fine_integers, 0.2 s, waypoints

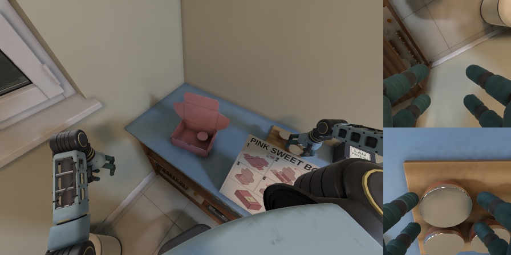R 237 -679 49, 17 -13 -98, 87 48 9, 58, tips 19 -36 131, 19 38 131, -19 38 131, -19 -38 131. L 492 185 104, 1 1 -100, 3 100 1, 37, tips 19 27 131, 19 -27 131, -19 -26 131, -19 27 131. Base. Head -26 50. Camera 121 -36 678, 57 -28 -77, -44 -90 0
23686,-67892,4857,14988,25192,-361,5835,1863,-3628,13070,1857,3826,13099,-1857,3789,13087,-1857,-3770,13092,49164,18545,10350,424,31332,232,3685,1854,2651,13060,1857,-2653,13127,-1857,-2605,13113,-1857,2654,13138,0,0,0,-4508,8790

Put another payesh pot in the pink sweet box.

23702,-67908,3211,15019,25151,-371,5005,1863,-3147,13070,1857,3336,13099,-1857,3298,13087,-1857,-3281,13092,49192,18525,10345,424,31334,216,3735,1854,2669,13039,1857,-2691,13134,-1857,-2608,13115,-1857,2692,13144,4,-12,1,-4504,8791
